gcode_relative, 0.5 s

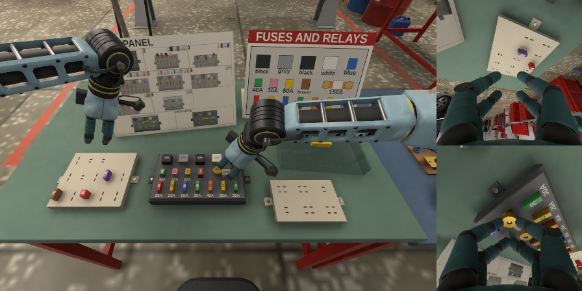R 430 -37 70, 19 24 -95, -78 63 0, 17, tips 17 -16 130, 19 17 130, -19 5 126, -19 -5 126. L 467 313 160, -17 47 -87, -94 -35 0, 25, tips 19 20 131, 19 -21 131, -19 -21 131, -19 20 131. Base. Head 0 52. Camera 129 0 540, 62 0 -78, 0 -100 0

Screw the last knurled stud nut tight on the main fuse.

T1 G91 G1 X0.0 Y0.0 Z0.0 A0.0 B0.0 C0.0 S21.9
T1 M100 (thumb) -1.1 -30.6 14.3
T1 M100 (index) 0.0 44.6 27.3
T1 M100 (middle) 0.0 31.4 21.4
T1 M100 (ring) 0.0 -31.4 21.4
T2 G91 G1 X0.0 Y-0.3 Z0.1 A0.0 B0.0 C0.0 S24.5
